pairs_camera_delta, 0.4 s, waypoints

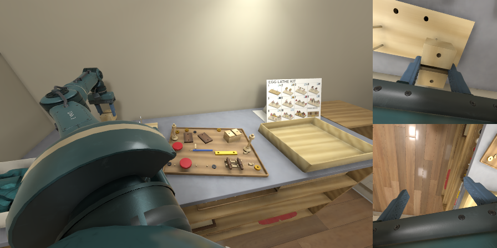R 430 92 153, 0 82 57, -54 -48 69, 110. L -435 -54 691, -1 84 55, -98 9 -16, 52. Base. Head 57 34. Camera 497, 0 -83 -56

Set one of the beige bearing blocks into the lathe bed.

R: position x=+0 y=+0 z=+0 | L: position x=+1 y=+7 z=+6 rotation rx=-1.8 ry=-0.9 rz=+1.2 grip=-10 | base forward=+0 left=+0 turn_left=+0.0
